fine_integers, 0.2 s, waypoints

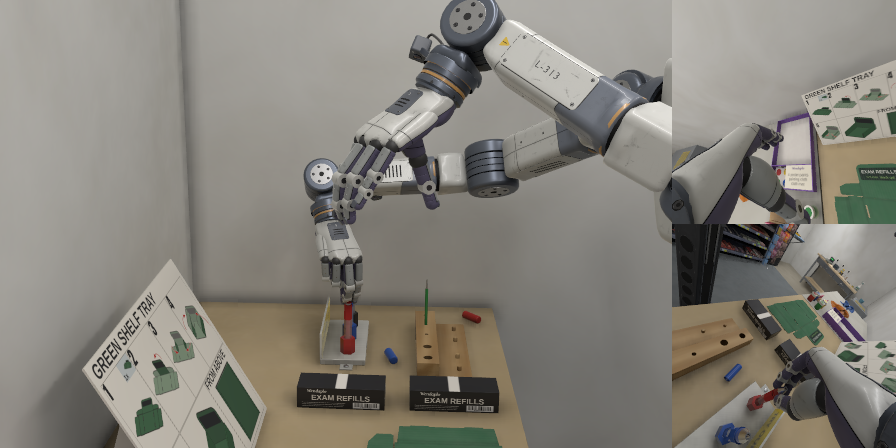R 432 -553 129, 0 0 -100, 9 100 -1, 3, tips 13 38 125, 24 57 126, 6 55 125, -10 40 62, -21 40 56. L 626 -8 451, 0 0 -100, -100 0 0, 96, tips 15 12 123, 21 -106 124, 4 -106 125, -13 -107 122, -28 -104 102. Base. Camera 1090 915 718, -38 -88 -27, -92 40 0
43243,-55333,12915,-1492,-31334,81,327,1314,3767,12481,2443,5668,12614,589,5519,12515,-967,4004,6164,-2112,3961,5620,62592,-768,45109,22204,-22200,-6,9600,1509,1198,12309,2107,-10567,12423,399,-10621,12529,-1252,-10688,12155,-2813,-10439,10221,0,0,0

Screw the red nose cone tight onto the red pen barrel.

43096,-55329,12818,-8558,-30206,111,0,1666,5017,12131,2263,4952,12406,566,5129,12338,-967,4003,5868,-2094,3958,5493,62498,-841,45164,22205,-22215,-6,9600,1509,1198,12309,2107,-10567,12423,399,-10621,12529,-1252,-10688,12155,-2813,-10439,10221,7,2,3
